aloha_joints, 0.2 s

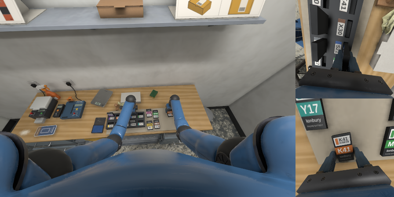R joints 4 17 61 0 -78 -11, 521 -249 36, 0 0 -100, -11 99 0, 59. L joints -15 13 76 -3 -90 -74, 499 113 91, 0 5 -100, 100 1 0, 18. Torso joints 835. Base. Camera 99 -4 947, 54 -3 -84, -6 -100 0
[-0.265, 0.228, 1.334, -0.048, -1.577, -1.295, 0.19, 0.078, 0.294, 1.062, 0.003, -1.358, -0.187, 0.62, 0.835, 0.000, 0.000, 0.000]

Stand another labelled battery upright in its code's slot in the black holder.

[-0.242, 0.212, 1.350, -0.007, -1.559, -1.319, 0.16, 0.079, 0.293, 1.064, 0.004, -1.359, -0.188, 0.62, 0.835, 0.000, 0.000, 0.000]
